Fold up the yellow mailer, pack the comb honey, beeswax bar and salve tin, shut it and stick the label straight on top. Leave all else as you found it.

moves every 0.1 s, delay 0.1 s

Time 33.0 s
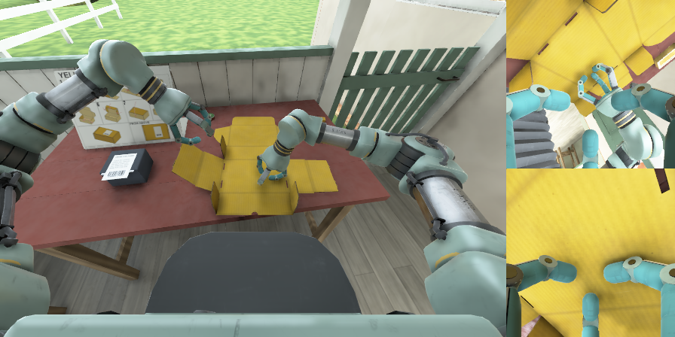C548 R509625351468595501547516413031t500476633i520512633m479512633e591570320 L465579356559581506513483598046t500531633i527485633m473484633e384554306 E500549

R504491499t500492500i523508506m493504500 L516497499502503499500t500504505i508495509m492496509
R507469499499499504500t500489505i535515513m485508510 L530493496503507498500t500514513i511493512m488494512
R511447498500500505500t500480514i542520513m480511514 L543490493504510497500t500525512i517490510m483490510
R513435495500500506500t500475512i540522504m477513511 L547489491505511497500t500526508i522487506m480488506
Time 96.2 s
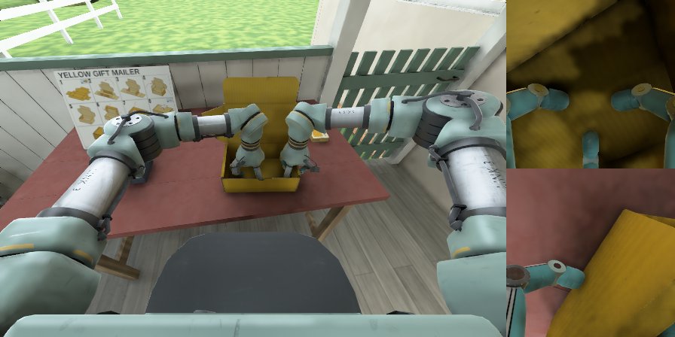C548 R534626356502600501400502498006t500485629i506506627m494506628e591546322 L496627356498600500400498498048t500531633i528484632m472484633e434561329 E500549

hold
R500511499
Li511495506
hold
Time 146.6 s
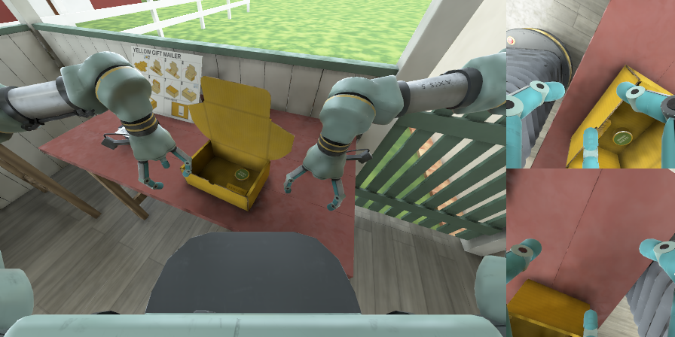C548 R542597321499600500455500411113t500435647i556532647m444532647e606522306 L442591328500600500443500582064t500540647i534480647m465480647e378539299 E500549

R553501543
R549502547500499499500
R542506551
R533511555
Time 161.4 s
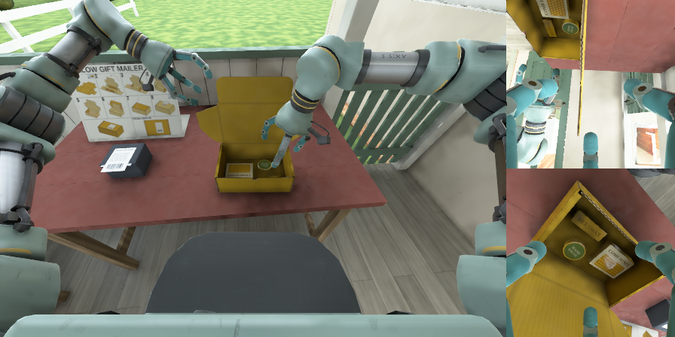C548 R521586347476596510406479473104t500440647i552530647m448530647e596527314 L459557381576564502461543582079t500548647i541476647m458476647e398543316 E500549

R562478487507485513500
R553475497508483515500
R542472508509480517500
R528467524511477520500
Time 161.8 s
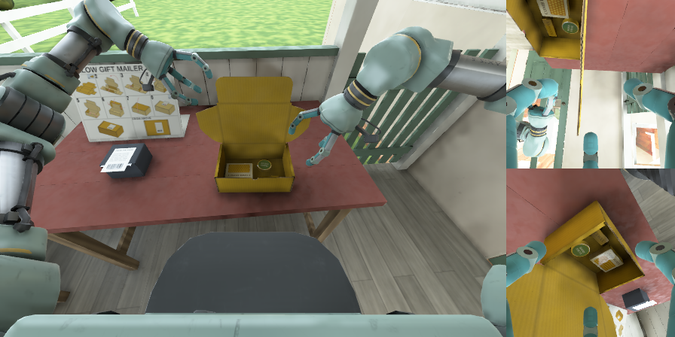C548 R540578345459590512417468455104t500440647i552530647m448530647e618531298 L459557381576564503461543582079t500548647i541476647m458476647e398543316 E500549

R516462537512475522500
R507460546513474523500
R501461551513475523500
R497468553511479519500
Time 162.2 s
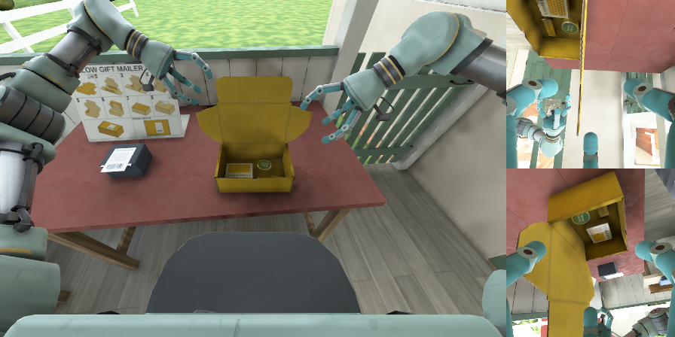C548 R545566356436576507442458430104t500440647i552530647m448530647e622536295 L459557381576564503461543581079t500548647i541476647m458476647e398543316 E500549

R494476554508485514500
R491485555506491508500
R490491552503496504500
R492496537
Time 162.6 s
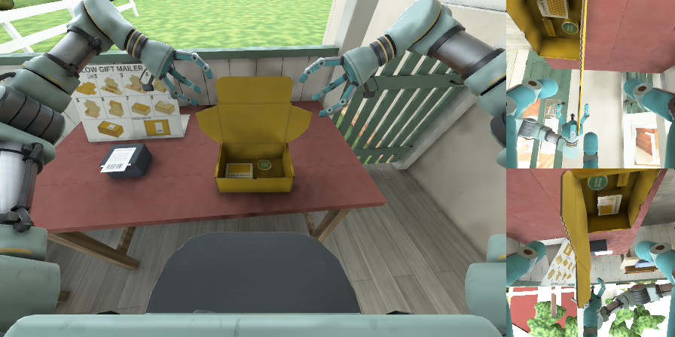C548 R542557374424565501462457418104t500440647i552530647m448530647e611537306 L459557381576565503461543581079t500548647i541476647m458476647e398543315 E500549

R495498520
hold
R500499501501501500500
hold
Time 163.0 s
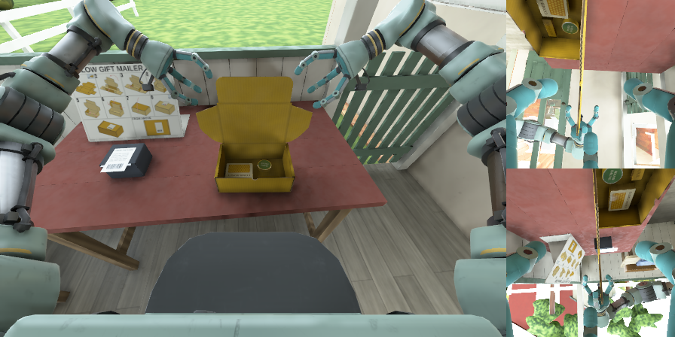C548 R541557381423564501462457418104t500440647i552530647m448530647e601535313 L459557381576564503461543582079t500548647i541476647m458476647e398543315 E500549

hold
R482507501t500510500i493496500m506497500 L517507501
R465513504t500512500i490495500m509495500 L535513503
R450518505501499500500i491495500m509495500 L550518505501501500500
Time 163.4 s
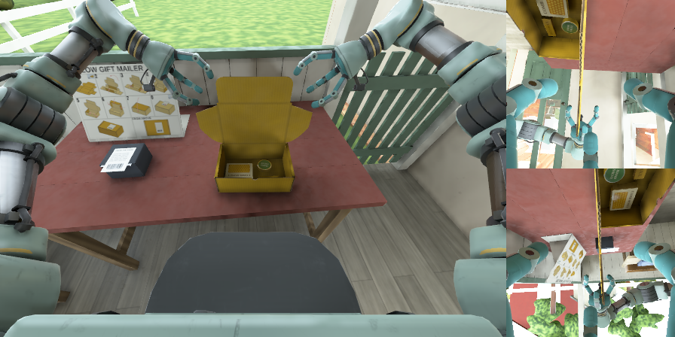C548 R538557382423564502462457418095t500445647i549528647m451528647e600535314 L461558382576564503461543581079t500548647i541476647m458476647e398543316 E500549

R449518506503498500500t500500499i497498500m503498500 L550518505503503500500
R461512504510493500500t500494500i498499500m502499500 L537512504510508500500
R477504502517487500500t500498500i498499500 L522505502518513500500
R490499500523482500500t500503500i497498500m503498500 L510499500524518501500
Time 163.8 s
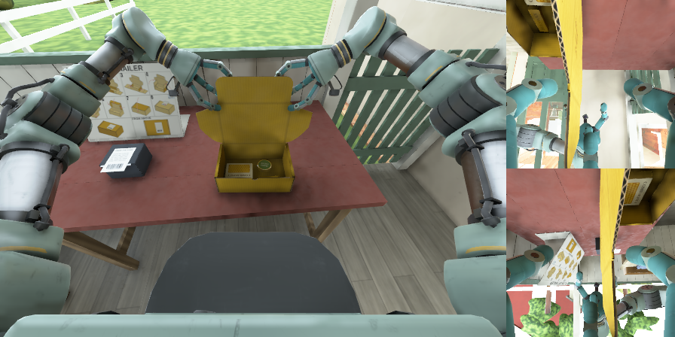C548 R524562384423564502466462414085t500447647i543525647m457525647e594538318 L476563383576564502465538586079t500548647i541476647m458476647e405546320 E500549

R495497498526480499500t500510499i491494498m510494498 L504496498527520501500
R497496495528480499500t500500499i499499500m501500500 L503495494528520501500
R498496492529480499500t500501500i502501500 L502496491528520501500
R499497488529480499500i504502500m495503500 L502498487529520502500
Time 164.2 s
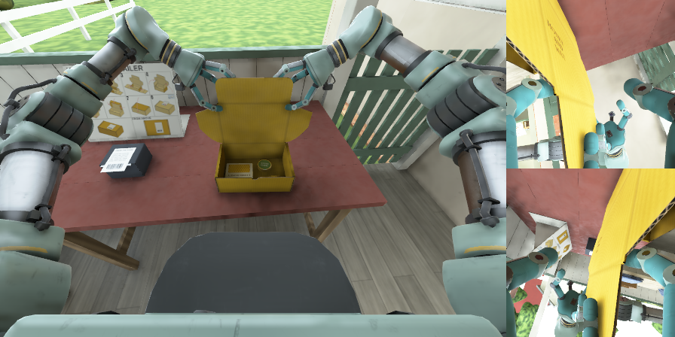C548 R522562384423564504486489402076t500452646i539524647m462522647e593539318 L478562383577564505485510598080t500548647i541475647m458477647e405547320 E500549

R499500487529480498500e515502492 L502501486529520502500
R499506486529480498500i504497500m498502500 L502506486529520502500i501503500m501497500
R500512486528480497500i504497500m499503500 L500513486528520503500m502496500
R501520487524483495500i504496500 L499521488524518505500i502505500
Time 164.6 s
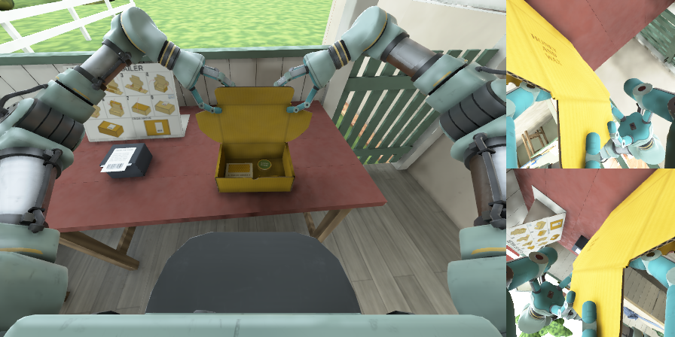C548 R521561380423564507508521403080t500452647i540528646m457522647e598540316 L479561379577564508507479597080t500548647i539472646m456479647e401549318 E500549

R504526490519486492500i504495501m501504500 L496526490518514509500i503505500
R508523494512493485500i504495501m503504500 L492523494511507516500i504505500m504495500
R512516497506499478500i505495500m504504500 L487515497506500523500i505505500m506495500
R515504498503504472500i505495500m505504500 L484504498503496529500i506505500m506495500
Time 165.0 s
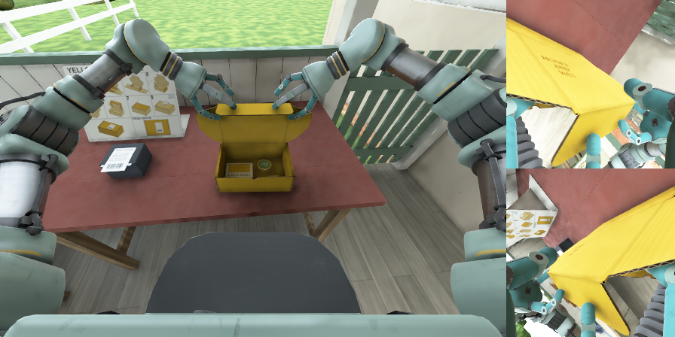C548 R522568377429570510524538411081t500452647i541525647m455523646e602542314 L477568376570570510524463590080t500548647i539475646m455478646e398551316 E500549

R516497498502506468500m505503500 L484497498502494532500m507495500
R514492498502506466500i502498500m505502500 L487492498502495534500
R510490498502504465500m505501500 L490491498502496535500i502500501m506498500
R507489499503502465500i498502500m504499500 L492490499502498535500
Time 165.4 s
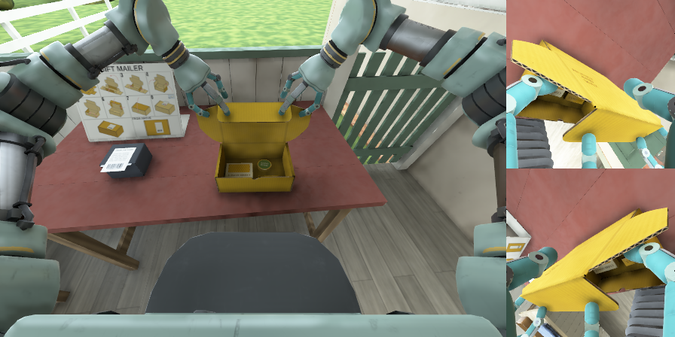C548 R528568377458589515531530410082t500452647i545521647m458527647e598529314 L472568376542590515531471591081t500548647i544479646m458473647e401538317 E500549

R505490499503499466500i497503500m504498500 L495490500502501534500i499498500m504501500
R500491501503491470500 L500491501503510530500i497498500
R495493503503482475500m502498500 L505493503503518525500i497498500m504502500
R491495504503474482500m501498500 L509496504503526517500m503502500
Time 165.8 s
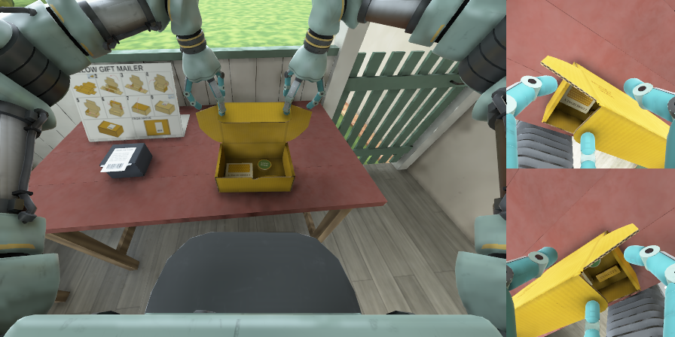C548 R530565377491598517544519412079t500452647i542524647m460526647e584515315 L470565376508598517543482588080t500548647i543477647m460473647e414522318 E500549

R489498504502471490500m501498500 L510498504502529510500m502503500
R491500503501474500500 L508501503501526499500m501503500
R495503502501480510500m500499500 L505503502501520490500m500502500
R501505501500490520500 L500506501500510479500
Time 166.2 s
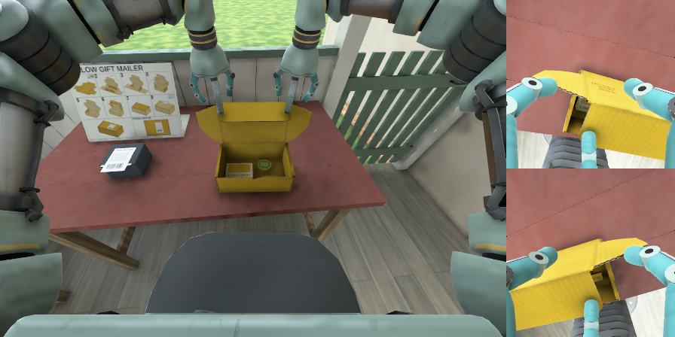C548 R527564378496598517569515430078t500452647i542524647m461524646e576511316 L472564378504598517569485571078t500548647i542476647m462475646e421517319 E500549

R505508500499498527500m498499500 L496508501500502473500m499502501
R507512500498505528500 L493513500499495471500m498502501
R508517501497510526500 L492518501497490474500m497502501
R509525504493515518500m499501501 L491526503493484481500
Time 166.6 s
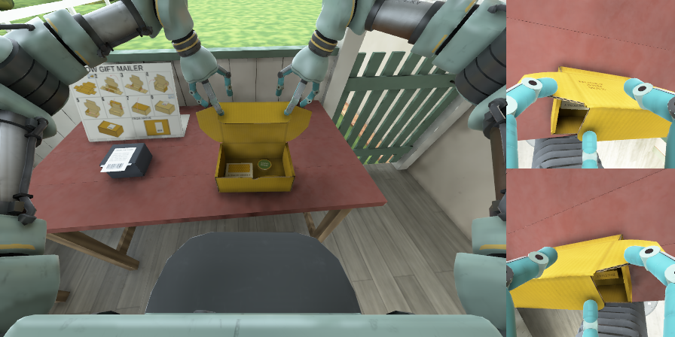C548 R528567379469594516565533431079t500452647i542524647m459523646e588520316 L472566378531594516564467569078t500548647i542476647m460476647e410527318 E500549

R509531505489521512500 L491532505489478488500m498501500
R509529503486525506500m499501500 L491530503487473494500m499500500
R508523500486529503500 L492523499486470497500
R506516495485530504500 L494516495486470495500m500499500
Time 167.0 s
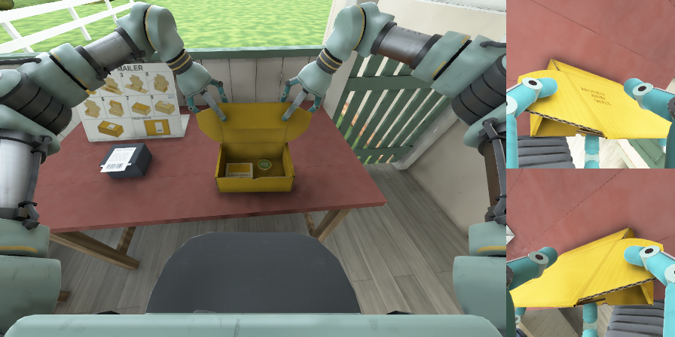C548 R530575380460590513542531415080t500452647i542523647m457524647e595530315 L469575379540591513542469585080t500548647i542476647m457477647e403537318 E500549

R502511490486529508500i499501500m501500500 L498512491486470492500m501499500
R498508487486527513500m502500500 L502508487486472486500
R493505484488523517500 L507505484487476482500i499498499m502501500
R489502481492516519500i498502500m501498500 L512502481492484480500
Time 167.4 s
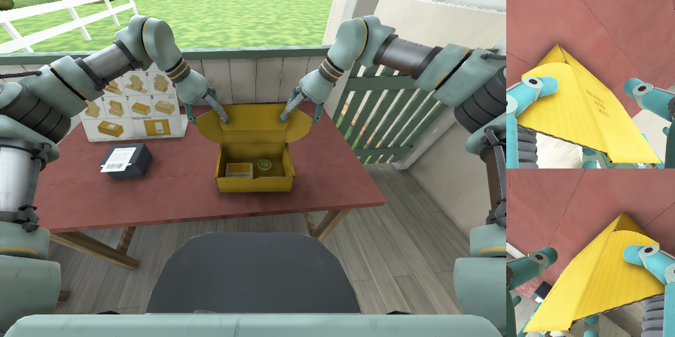C548 R531579377455589512511519402080t500452647i543522647m458526646e598533314 L469579377544589513510481598081t500548647i543478647m458474647e400541317 E500549

R485498478497508519500i497503500m500497501 L516498478497491481500m501503500
R482495477501504517500i496504500m500496501 L518495477501496483500i497496500
R482493477502502514500 L518493477502497486500i495497500m500503500
R486494483i494504500m500497500 L514494483i494497500m500503500
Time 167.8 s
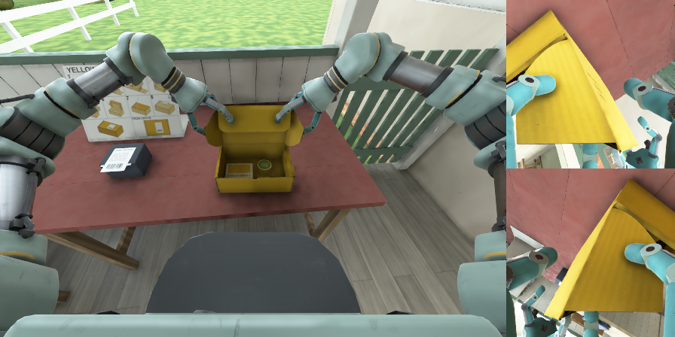C548 R526578371440579514497516401081t500452647i545523647m459525647e606540311 L474578370559579515496484599082t500548647i545477646m459476646e393550313 E500549

R492496490501501505500 L508496490501499495500i493498500
Ri493502499 Li493498500
Ri493501499 L501500498i492499500
Ri493500499 Li492500500
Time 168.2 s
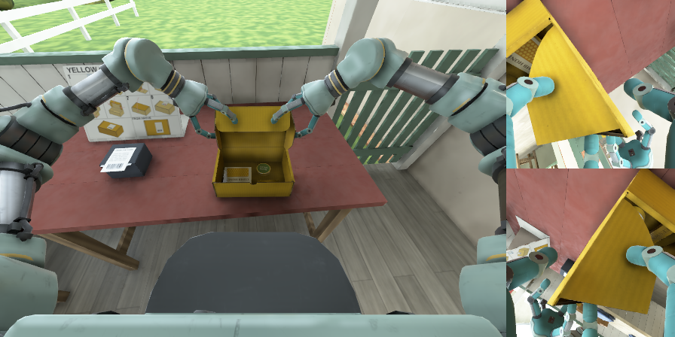C548 R523576368436575516495517402080t500452647i543526646m459523647e610543309 L476576367564575516494483598082t500548647i544474646m458477646e390553311 E500549

R499500499 Lm501500500
Li491500500
Ri495499500m500500499 Li491501500
Lm501499500
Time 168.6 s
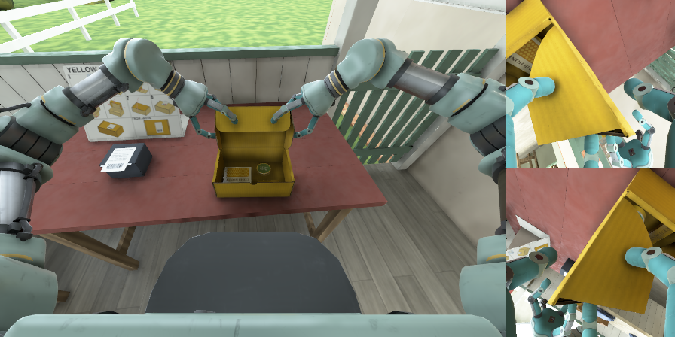C548 R523576368436575516495517402079t500452647i542526646m459523647e610543308 L476576367564575516495483598081t500548647i544475646m458477646e390553311 E500549

Ri495498500 Li491501500
Rm500501500 Li491501500
Li491501500m500499500
Li491502500
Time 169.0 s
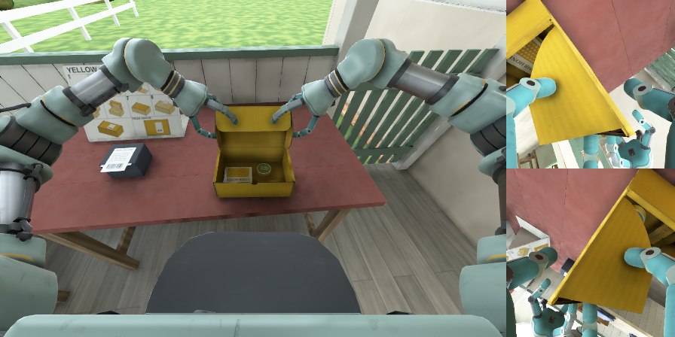C548 R523576368436575516495516401079t500452647i541525646m459523646e610543308 L476576367564575516494483598080t500548647i542475647m459476646e390553311 E500549

Ri496498501m499501501
hold
hold
Ri497498500m501500500 Li492502499
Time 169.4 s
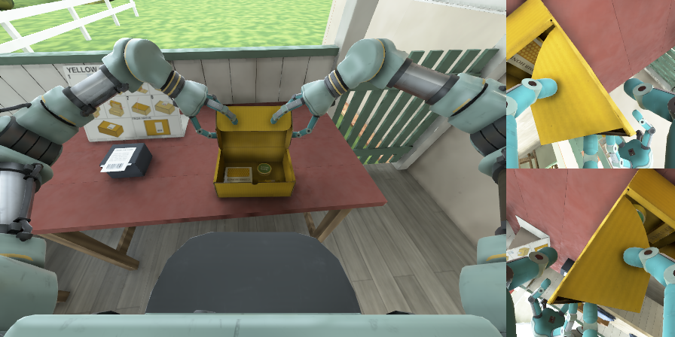C548 R523576368436575516495516401079t500452647i540524647m457524647e610543309 L476576367564575516494483598080t500548647i541475647m458476646e390553311 E500549

hold
R499501497500499500500 L502501496
R499504488499498500500 L502504489499501499500
R498507479498497500500i498499499 L501506481498501500500m501500501
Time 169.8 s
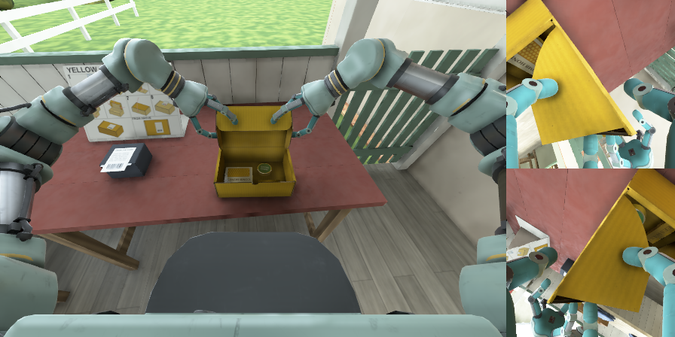C548 R523576367436575515495516401079t500452647i541523647m458524647e610543309 L476577367564575516494483598079t500548647i541476647m458476646e390553311 E500549

R498509473498497500500 L501508475497502500500i493501499
R497511471499496500500i497501499 L501509472498502500500i494500499
R498513472501495499500i497502500 L502511473499503500500
R498517473504495499500i497503500e512505490 L502513474502503501500i496499500
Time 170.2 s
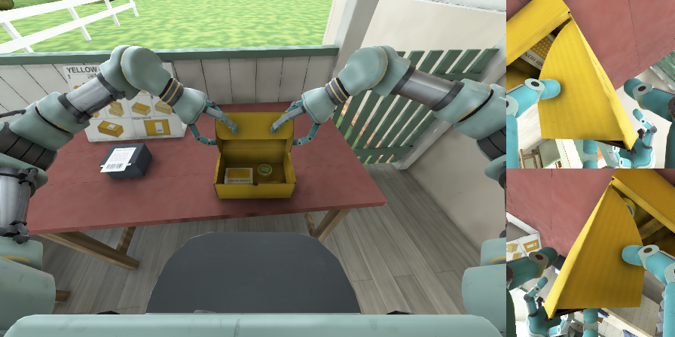C548 R523579360435575512499515401079t500452647i542521646m458524647e612544306 L476579359564576513497486599078t500548647i539478646m458475647e388555309 E500549

R499521475508496498500 L502516476505504501500i497498500m502501499e491515491
R500522476512496497500i497503500 L501519476509504502500i498497500m501501499e489514489
R501523477515497495500 L501521477512504503500m500500499
R502523477516499491500 L499521478514502506500i500498500m499500500
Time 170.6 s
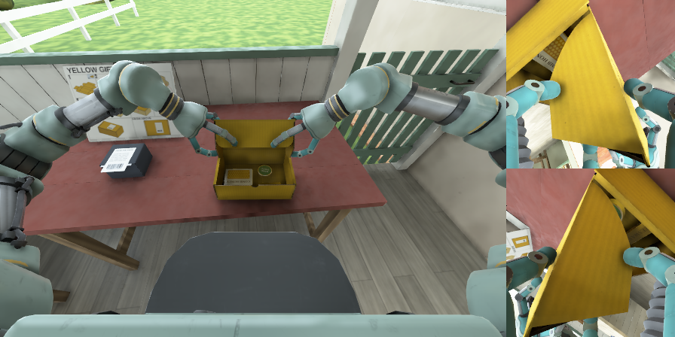C548 R523585352437576516504524403080t500451647i540524646m457524647e616546303 L477584352563576515501479598077t500548647i538477646m459476647e384559306 E500549

R505522478515502483500t500501500i499501501 L497520479514500511500i501498500
R506521479513505478500m502499500 L496519480514498516500
R505522481511508477500t500501500i499500500m501500500 L495518481512495520500i501499501
R504524483508509481500t500507499i494495499m506497499 L495520482510493521500i502500501
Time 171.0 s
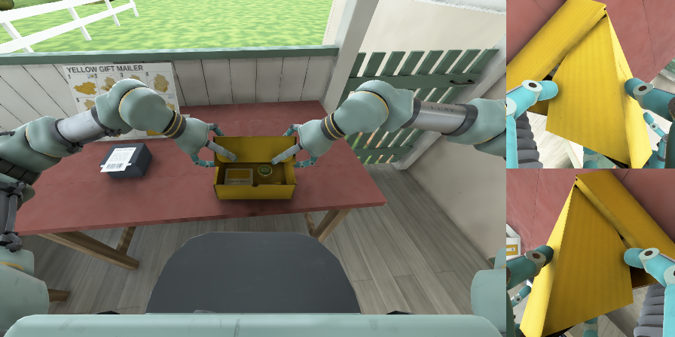C548 R524592346451582530509539408083t500448647i540525647m457525647e618544301 L476591346553580528505465593080t500548647i539475646m458475647e381559303 E500549

R503525486505509486500t500513499i489491498m512493499 L497521484508492519500i502501500
R502522487498508489500t500519498i484489496m517488497 L499522486505493515500
R501514488487509491500t500513499i491494498m510491498 L501519488499493511500
R500506489477510490500t500506500i502501501m498496500 L501513489492493508500
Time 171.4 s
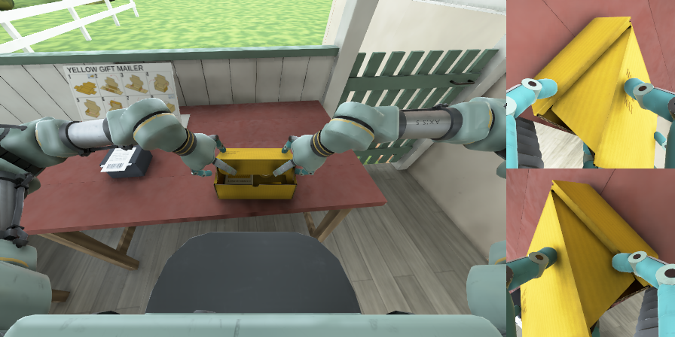C548 R525599342468587538507542409061t500454646i528516644m467521646e613541306 L474598341534586538505458591080t500548647i541476646m458476647e385555307 E500549

R499501491470509488500t500502500i506504502m492499501 L502506490483492507500
R499500493468507485500t500501500i507504501m491500501e460477523 L502500491476492508500
R499503496469505483500t500501500i506504501 L503498493472493511500
R499508497472503483500t500506500i501501500m502496499 L503499495472495514500
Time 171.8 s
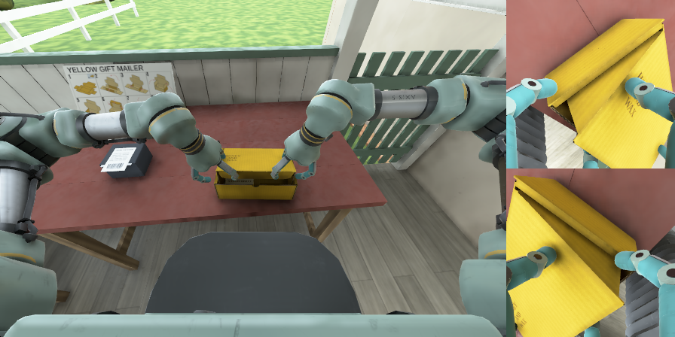C548 R525599339483598513504514401073t500450646i534519646m462526647e604535312 L474600338523594524500475597081t500550647i541476646m458476647e391552312 E500549

R499514498477503485500m502494499 L503502497473497515500t500499500i500501500
R500518498482502489500t500505500i504502500m500493499 L503507498476499515500t500494500i495504500m505505500
R501518499t500508501i501500501m501489500 L502513499481500513500t500487499i489507498m511511498
Rt500510500i498499500m504486499 L502514500487500509500t500482498i483510497m517515496
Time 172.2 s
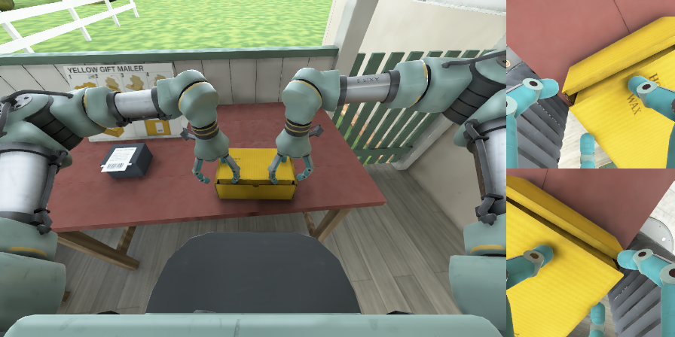C548 R525602338499600494503494400078t500450646i536521646m460530647e591530318 L475601336506600497499504600078t500549647i539478646m461475647e402546319 E500549

Rt500501501i505503500m498498500 L501509499493500505500t500502500i505497501m495498500
R501505496t500498501
L500505498t500510502
Rt500499501 Lt500510502i505497500
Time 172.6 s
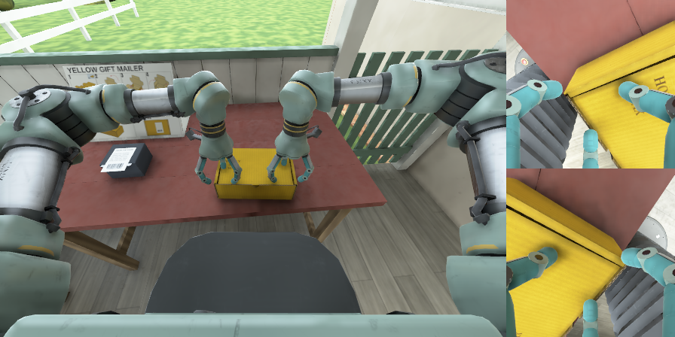C548 R525602338500600491502491400077t500452646i540523646m460523647e589531319 L475602336501599489499511599072t500542645i539478647m461477646e408545322 E500549

Lt500510502
R501505499t500502501i498499500m502499500 L499504501t500503502i498501500m502501500
R501491499t500511500i490494500m510495500 L500490501t500491501i490506500m510506500
R502473498t500512500i490494500m510494500 L499473501499501500500t500489501i490506500m510506500
R515467494499501500500t500512500i490494500m510494500 L498466502506509498500t500488500i489506500m510506500
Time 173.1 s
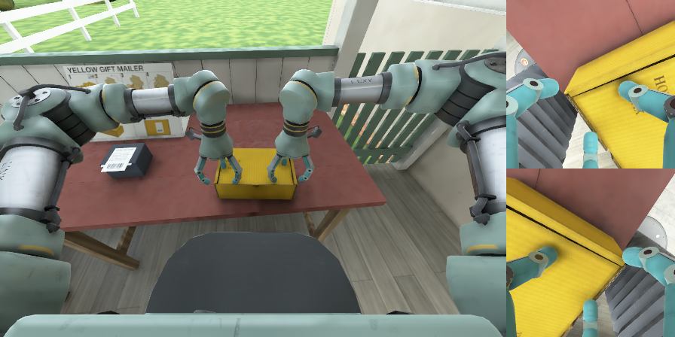C548 R525602338500600491502491400073t500454647i539522646m462522647e589531319 L475602336500599489498511599071t500541647i538478647m461478647e408545321 E500549

R532472489502501500500t500512500i490494500m510494500 L496472503515520496500t500494500i490506500m510506500
R548485485504501500500t500512500i490494500m511494500 L494484504521529494500t500496500i495503500m504502500
R556492485504501500500t500513500i490494500m511494500 L494491507524533492500i496502500m505502500
R558495484504500500500t500513500i490494500m511494500 L493493508525535492500t500496499i496502499m503502499
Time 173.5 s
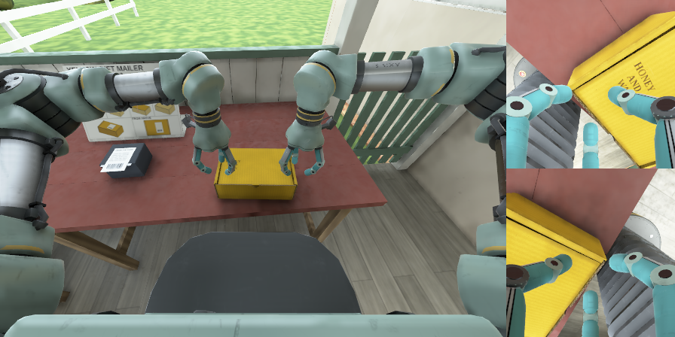C548 R533593335500600492501492400042t500471647i526515647m475515647e597525313 L474593337503600500515500599045t500529647i527485647m473484647e405538319 E500549

R557495484505500500500t500513500i489494500m511494500 L492493508526535492500t500499500i498501500m501501500
R557496483505500500500t500506500i490495500m505497500 L491494508527535492500m501501500
R556496483505501500500t500505500i495497500m505497500 L491494508526535492500t500501500
R543497487504501500500t500503499i498499499m503498499 L491495508526535492500
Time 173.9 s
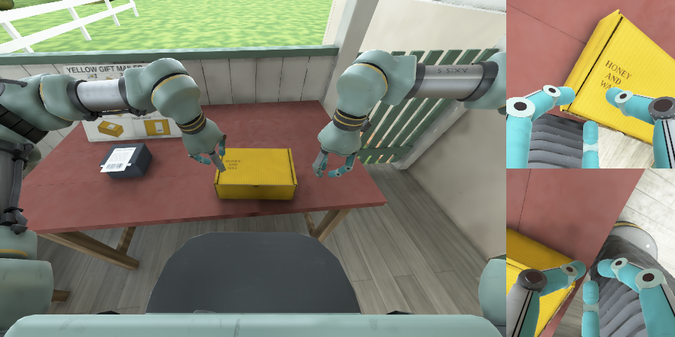C548 R552591330499600497501497400014t500486647i514508647m486508647e614526300 L472591341517596525550470581040t500527647i524486647m475485646e393539313 E500549

Rt500507497i494496496m508495496 L491494508526535492500
R510500497501500499500t500501500i499499500m501499500 L491495509526535491500
R502500499i500500501 L491495510526535491500
L491495510526535491500
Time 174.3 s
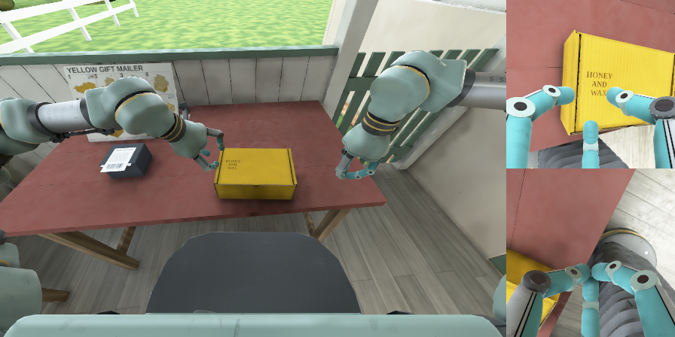C548 R562591328499600500500500400003t500491645i509505645m492505645e623527291 L470588345538583540572446544040t500528647i524486647m475486646e380546303 E500549

L491495509526535492500
Rt500499500 L491495509526535492500
L491496510525534492500
L491495511524532492500
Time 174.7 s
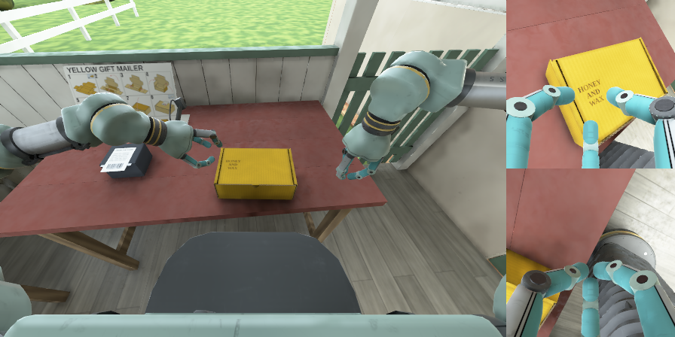C548 R563591328500600500500500400007t500489647i511506647m490506647e623527291 L468586348562567541575433497040t500528647i524486647m475486646e370554291 E500549

L492495511523530492500
L493495511523529492500
L493496511523529493500e505533501
L494496511523530493500e511537508
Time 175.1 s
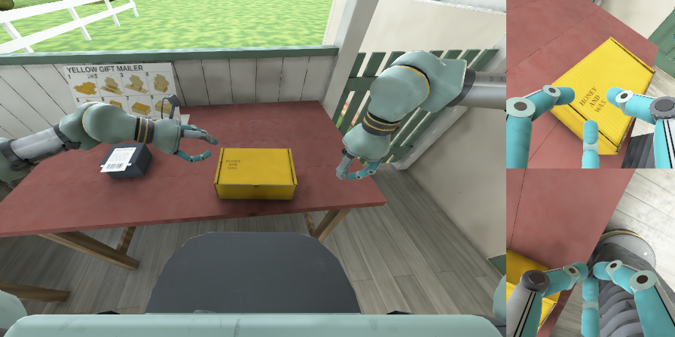C548 R563591328500600500500500400008t500488647i511506647m490506647e623527291 L466584351580552531560434456040t500528647i524486647m475486646e367559286 E500549

L494495511524532492500e517536515
L494494511525533491500
L495494508520526492500
hold
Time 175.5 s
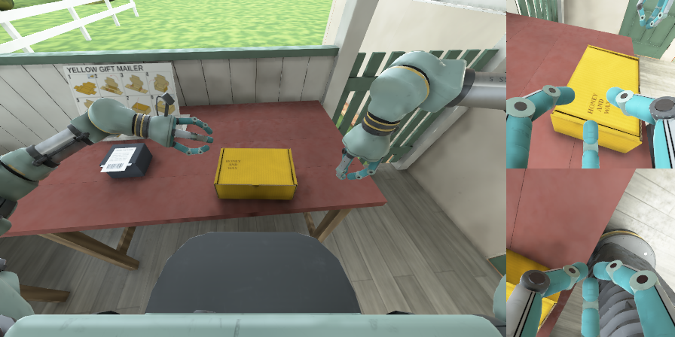C548 R563591328500600500500500400008t500488647i511506647m490506647e623527291 L464583355591539513534445424040t500528647i524486647m475486646e371570289 E500549

L499498500506507498500
hold
hold
hold
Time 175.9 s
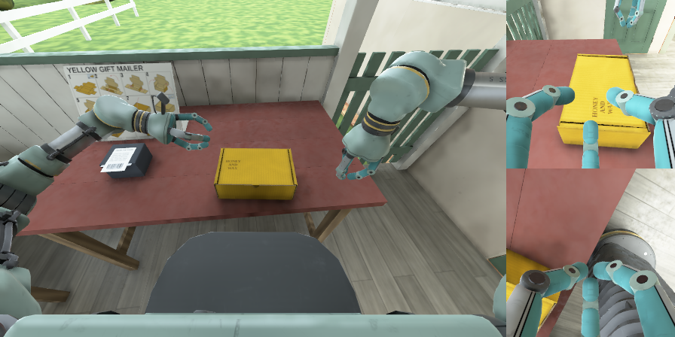C548 R563591328500600500500500400008t500488647i511506647m490506647e623527291 L463582356594534504521453414040t500528647i524486647m475486646e374573292 E500549

hold
B500502501
B500510506
B501523515
B501537523
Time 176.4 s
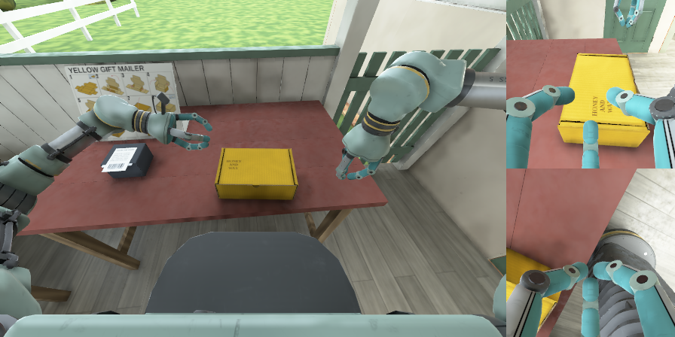C548 R562591328499600500500500400008t500488647i511506647m490506647e621527291 L463581356594534504521453414040t500528647i524486647m475486646e373573292 E500549

B501549530
B501558535
B501562538
B500563539
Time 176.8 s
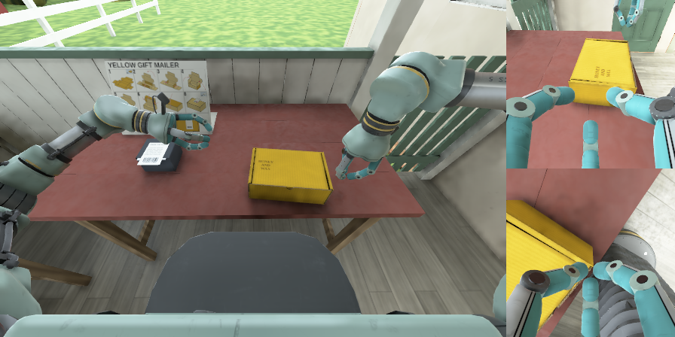C548 R563591327500600500500500400008t500488647i511506647m489506647e624527291 L463582356594534504521453414040t500528647i524486647m475486646e376572292 E500549

B500561538
B500556535
B500547529
B501536522
